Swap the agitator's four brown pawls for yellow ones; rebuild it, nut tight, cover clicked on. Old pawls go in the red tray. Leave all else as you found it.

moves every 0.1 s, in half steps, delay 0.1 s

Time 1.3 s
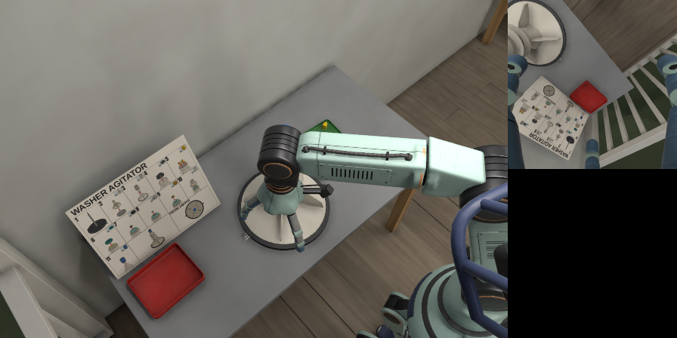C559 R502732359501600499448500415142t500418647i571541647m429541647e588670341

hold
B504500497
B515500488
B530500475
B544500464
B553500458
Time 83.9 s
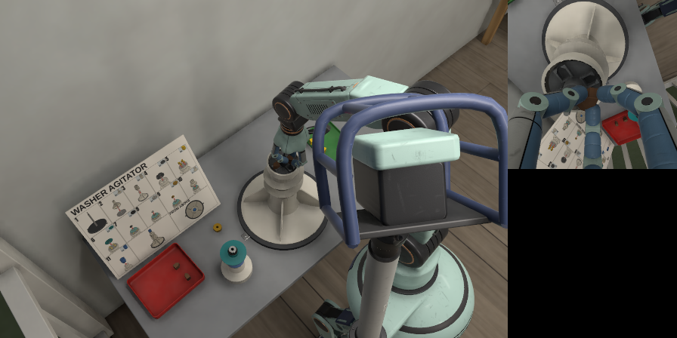C559 R510773425500600500465500406013t500485646i512507645m488508646e566667372

R425510449t500509496i491495495m510492494
R411544440t500510496i489495495m512491493
R413560440
R417568441
R415568440499500504500
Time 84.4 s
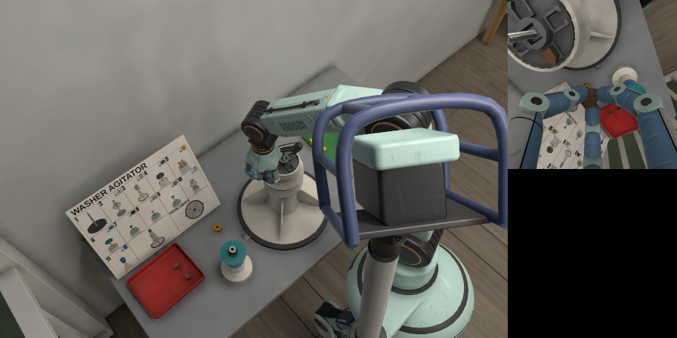C559 R489784410502600501465501406012t500486646i512507645m488507646e552671377

R414568442
R416568443
R415568440
R415566440
R415568440
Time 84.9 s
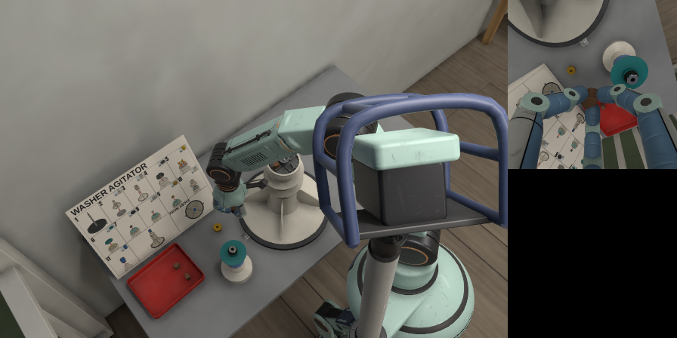C559 R463804392501600501465501406012t500486646i512507645m488507646e529682378

R417568441
R417568441
R415568440
R415568440
R416566443
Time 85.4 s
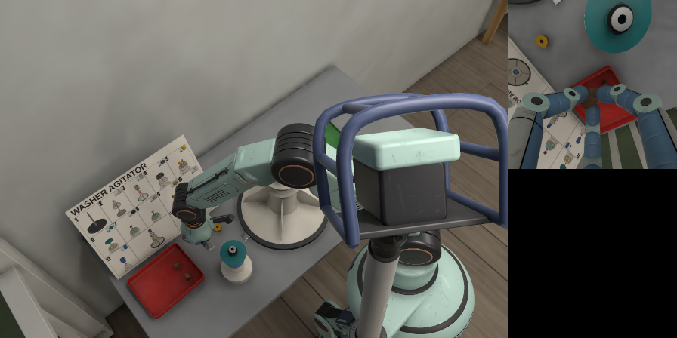C559 R442820378501600501465501406012t500486646i512507645m488507646e508700372

R416566443497500503500
R416568443
R426564447500500502500
R436560455t500510495i491494495m511490493
R459554473
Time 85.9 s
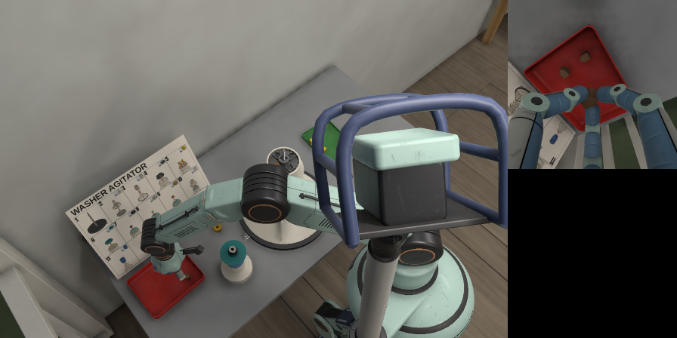C559 R422837363501600500465501406012t500486646i512507645m488507646e493724364

R480548487
R493530496t500508496i493495496m510492494
Rt500506496i495497497m508493495
R500500500
hold
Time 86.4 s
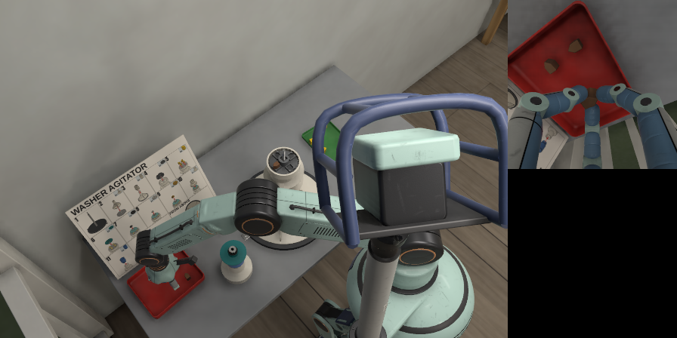C559 R419844361500600500465500406013t500485646i512507645m487507646e490730363

R500504500
R500522498
R501542496
R499550496
R499548496
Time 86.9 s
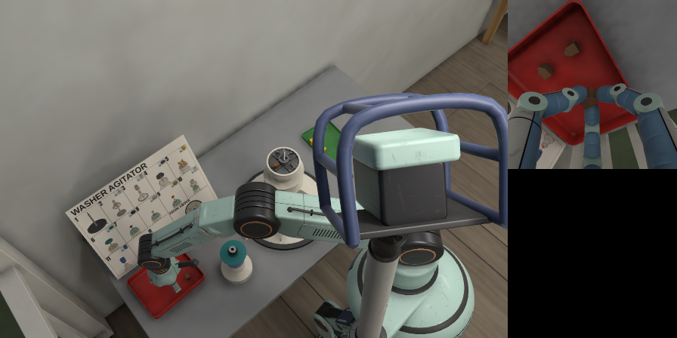C559 R419851361500600500465500406013t500485645i512507645m487507646e489736362

R500542498
R500532500
R500526500
R500522500t500506498i496498498m506495497
R500514500t500502499i499499499m502498499
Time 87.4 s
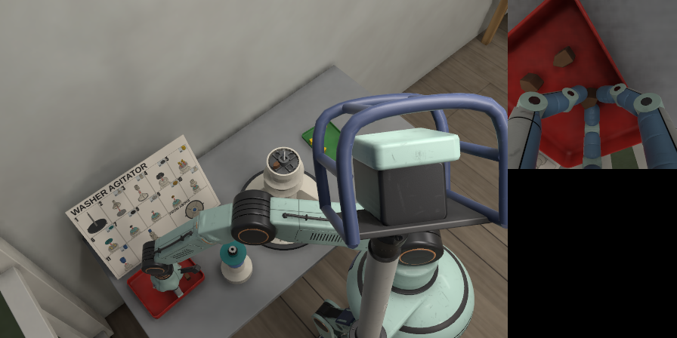C559 R419860361500600500465500406013t500485646i512507645m487507646e487742362

R500508500t500499500i501501500m499501500
Rt500497500i503502500m497502500
Rt500497500
hold
hold
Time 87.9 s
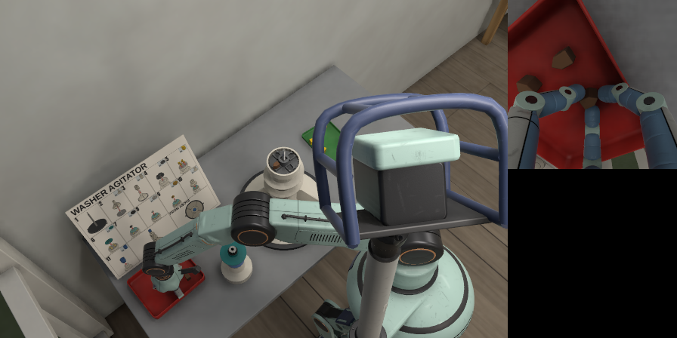C559 R419861361500600500465500406020t500481646i514508645m484509646e487743362

Ri502501501
R500496500t500501500
R502478500
R505456503t500500499m499501500
R523434517500496500500t500498500i502501500m498501500
R543424536500490500500t500498501i502501501
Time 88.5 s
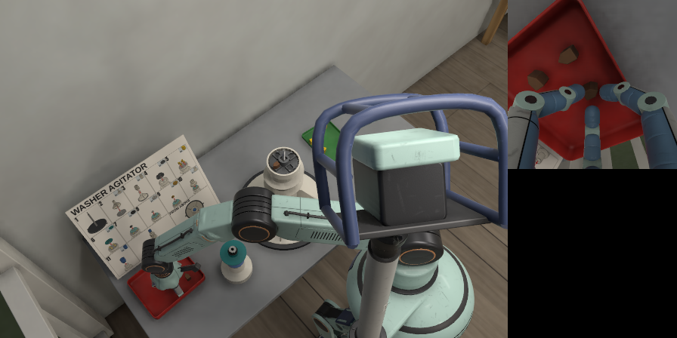C559 R421852362500600500466500406021t500481645i516509646m483510646e489734363

R561422550500488500500t500498501
R571422559500488498500
R575422561500486498500i501500500
R574424563500486498500
R576424564500486498500
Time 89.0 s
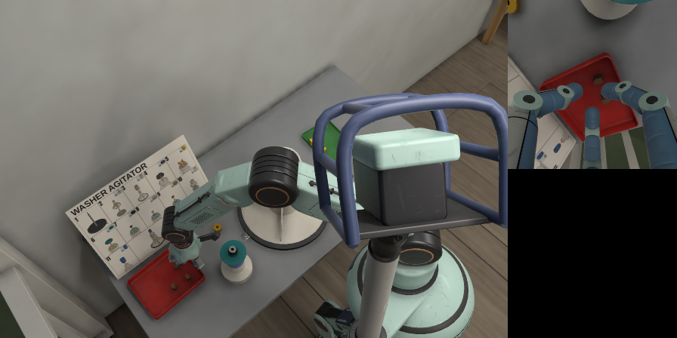C559 R440831378499600500478500402025t500479646i518510646m482510646e503706373

R575424561500486498500
R575424561500486498500
R575424561501484496500
R576422564501484496500
R575424561500486498500
